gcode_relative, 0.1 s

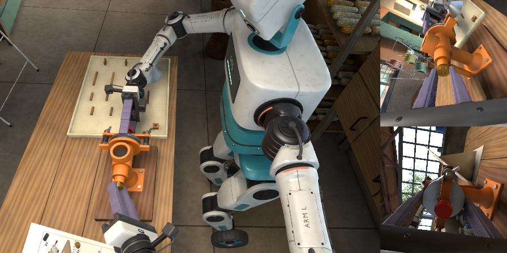R 444 134 159, 2 100 0, 0 0 -100, 88. L 447 290 160, 39 -87 -29, -59 1 -80, 26. Base. Camera 305 578 835, -6 -59 -80, -100 2 6

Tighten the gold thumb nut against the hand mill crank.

T1 G91 G1 X0.0 Y0.0 Z0.0 A0.0 B0.0 C0.0 S78.1
T2 G91 G1 X0.2 Y0.0 Z0.0 A-0.2 B-5.7 C0.1 S0.0
